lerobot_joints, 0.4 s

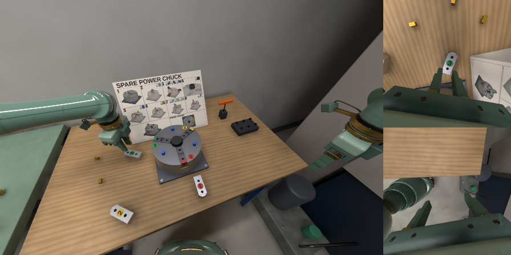R joints 116 87 -103 128 -124 114 -28, 350 -384 197, 0 0 -100, 52 -86 0, 80. L joints 98 56 -103 107 114 -92 -16, 464 277 99, 0 -1 -100, 100 -9 0, 23. Torso joints 319. Base. Camera 154 1 535, 69 1 -72, 1 -100 0
{"right_j1.pos": 116.3, "right_j2.pos": 86.9, "right_j3.pos": -103.4, "right_j4.pos": 128.0, "right_j5.pos": -123.6, "right_j6.pos": 114.3, "right_j7.pos": -27.7, "right_grip.pos": 73, "left_j1.pos": 97.5, "left_j2.pos": 55.6, "left_j3.pos": -102.7, "left_j4.pos": 107.2, "left_j5.pos": 114.0, "left_j6.pos": -92.3, "left_j7.pos": -15.9, "left_grip.pos": 20, "t1.pos": 318.8, "forward.pos": 0.0, "left.pos": 0.0, "turn_left.pos": 0.0}

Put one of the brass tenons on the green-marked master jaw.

{"right_j1.pos": 116.3, "right_j2.pos": 86.9, "right_j3.pos": -103.4, "right_j4.pos": 127.9, "right_j5.pos": -123.7, "right_j6.pos": 114.3, "right_j7.pos": -27.8, "right_grip.pos": 73, "left_j1.pos": 93.6, "left_j2.pos": 66.1, "left_j3.pos": -100.8, "left_j4.pos": 101.4, "left_j5.pos": 112.6, "left_j6.pos": -90.5, "left_j7.pos": -31.4, "left_grip.pos": 20, "t1.pos": 318.8, "forward.pos": 0.1, "left.pos": 0.1, "turn_left.pos": 0.0}
